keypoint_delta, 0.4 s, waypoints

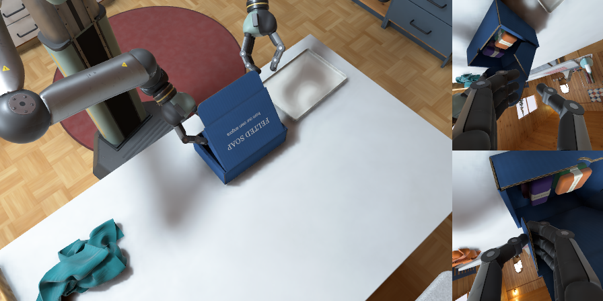R -92 891 521, 60 67 -44, 75 -28 60, 0, tips 0 -7 142, 23 8 145, 0 9 145, -23 11 146. L 71 815 700, 10 56 -82, 96 -28 -8, 29, tips 0 24 145, 23 -22 146, 0 -22 146, -23 -22 147. Base. Camera 1841, -4 88 48, 100 4 0

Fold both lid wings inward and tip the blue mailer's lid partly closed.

R501502497498502501499502501t500508496i500495497m500493497r500492497 L513494496479487486481507508t500500500i500500500m500500500r500500500 B500500500
